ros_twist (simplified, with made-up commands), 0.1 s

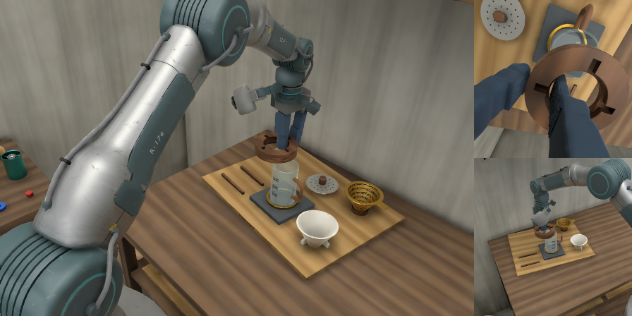R 695 191 181, 1 1 -100, -100 9 -1, 29. Base. Camera -36 -382 757, 58 59 -56, 72 -69 2

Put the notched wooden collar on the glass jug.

twist: {linear: {x: 0.008, y: -0.095, z: -0.047}, angular: {x: 0.00, y: 0.00, z: 0.00}}
gripper: {position: 0.000}
cmd_vel: {linear: {x: 0.000, y: 0.000}, angular: {z: 0.00}}
